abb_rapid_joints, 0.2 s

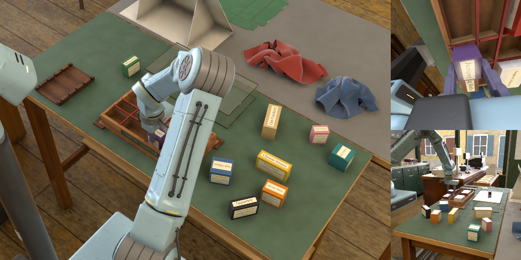R joints -10 45 40 114 -59 45 -20, 424 291 81, 0 0 -100, 100 -1 0, 40. Torso joints 582. Base. Camera -264 -338 1219, 53 37 -76, 60 -80 3
MoveAbsJ [-9.6,45.2,40.5,113.9,-59.5,45.3,-20.0], vmax, fine, tool0;
g_MoveTo 40.5;
Set_torso [582.4];
Set_base [0.0,0.0,0.0];

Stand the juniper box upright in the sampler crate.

MoveAbsJ [-10.7,46.7,38.7,114.2,-60.8,43.1,-17.7], vmax, fine, tool0;
g_MoveTo 30.9;
Set_base [0.0,-0.1,0.0];
